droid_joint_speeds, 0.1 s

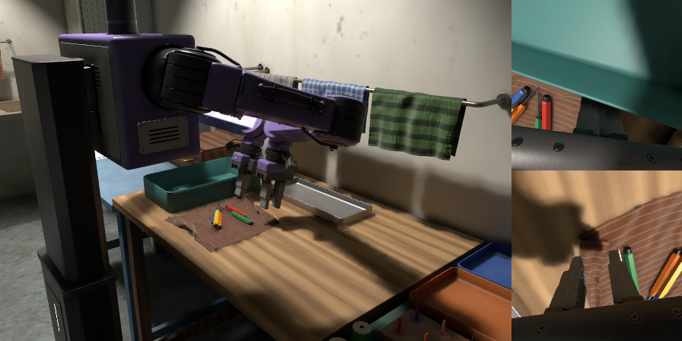R joints 72 31 81 102 -71 -94 15, 399 -68 58, -17 1 -99, -98 9 17, 31. L joints 59 33 95 87 -67 -106 -3, 437 125 25, -30 0 -95, 95 -1 -30, 3. Torso joints 822. Base. Camera -330 -939 536, 58 75 -32, 79 -62 -1

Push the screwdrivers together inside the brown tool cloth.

[0.10, -0.22, -0.14, 0.37, -0.26, 0.07, 1.18, 0.62, 0.01, 0.00, 0.00, 0.00, 0.01, -0.01, 0.01, 0.95, -0.003, 0.000, 0.000, 0.00]
